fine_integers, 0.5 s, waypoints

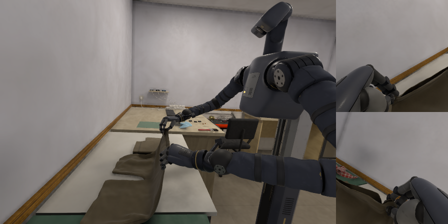R 537 -110 221, 33 52 -78, 73 38 57, 0, tips 17 48 121, 25 58 126, 3 55 125, -12 49 122, -27 51 110. L 473 246 223, 46 -46 -76, -81 13 -57, 0, tips 11 -51 120, 21 -55 126, 4 -58 128, -13 -47 122, -28 -49 109. Base. Camera 430 800 532, 10 -98 -20, -99 -11 6
53708,-10969,22063,13901,25734,10148,0,1681,4831,12112,2539,5793,12633,308,5459,12539,-1219,4938,12153,-2720,5076,10963,47343,24618,22254,-17197,22809,-10412,0,1070,-5120,11988,2113,-5542,12641,381,-5818,12784,-1256,-4720,12167,-2798,-4882,10938,0,0,0

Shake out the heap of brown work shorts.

48997,-11804,16166,14179,26203,9801,0,1969,7242,10710,1962,3602,11652,449,4576,12041,-1220,4936,12155,-2716,5072,10964,42630,23920,16339,-17726,23024,-9928,0,1968,-7325,10725,1958,-3289,11611,466,-4322,11974,-1257,-4720,12170,-2795,-4928,10939,0,1,0
